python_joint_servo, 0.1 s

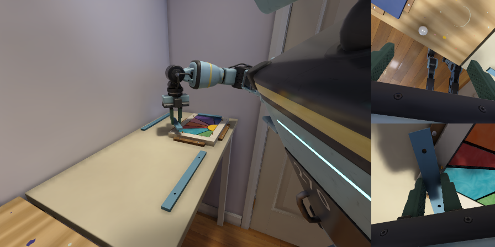R joints 119 87 -83 109 -89 94 89, 416 -500 65, 1 0 -100, -92 -38 -1, 23. L joints 152 36 -95 86 -66 105 -128, 523 207 272, 0 0 -100, 0 -100 0, 110. Torso joints 354. Base. Camera 306 192 336, 9 -92 -37, -100 -9 -1
right.servo_j([2.077, 1.526, -1.455, 1.895, -1.546, 1.643, 1.547])
right.gripper.move(0.023)
left.servo_j([2.647, 0.628, -1.659, 1.502, -1.145, 1.825, -2.229])
left.gripper.move(0.110)
torso.move(0.354)
base.move(0.000, 0.000, 0.000)

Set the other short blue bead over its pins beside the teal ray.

right.servo_j([2.058, 1.570, -1.434, 2.020, -1.524, 1.645, 1.324])
right.gripper.move(0.017)
